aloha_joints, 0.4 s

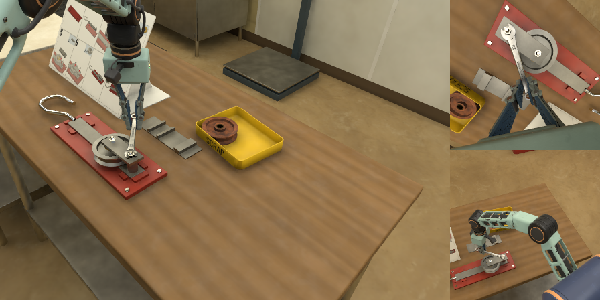R joints -15 44 22 79 -17 60 -10, 539 282 79, -1 0 -100, -76 65 1, 11. Torso joints 374. Base. Camera 129 -385 619, 58 51 -63, 69 -72 6
[-0.263, 0.769, 0.382, 1.384, -0.298, 1.051, -0.169, 0.08, 0.374, 0.000, 0.000, 0.000]

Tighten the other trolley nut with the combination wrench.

[-0.261, 0.777, 0.304, 1.347, -0.243, 1.061, 0.048, 0.00, 0.374, 0.000, 0.000, 0.000]
